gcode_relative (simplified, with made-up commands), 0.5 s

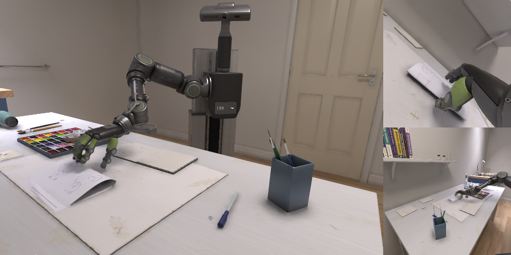R 522 -522 48, 32 -35 -88, 59 -65 48, 58, tips 16 12 114, 25 86 113, 6 88 114, -11 88 111, -28 87 95. Camera 1197 -370 317, -95 18 -25, 18 98 2

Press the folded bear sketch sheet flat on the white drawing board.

G91 G1 X-23.0 Y22.7 Z17.6 A12.5 B11.1 C0.9 S58.0
